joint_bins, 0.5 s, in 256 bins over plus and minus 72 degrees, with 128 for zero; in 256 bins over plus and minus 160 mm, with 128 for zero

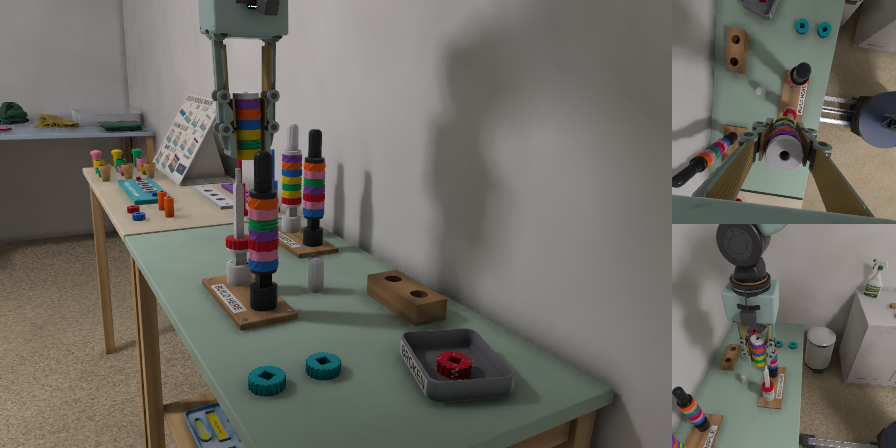R joints 2 43 91 0 45 -93, 879 -34 259, 2 0 -100, -100 -1 -2, 44. Torso joints 158. Camera 559 -885 377, 48 83 -27, 87 -49 3

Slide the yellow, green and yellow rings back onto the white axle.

128 127 132 128 125 128 50 128
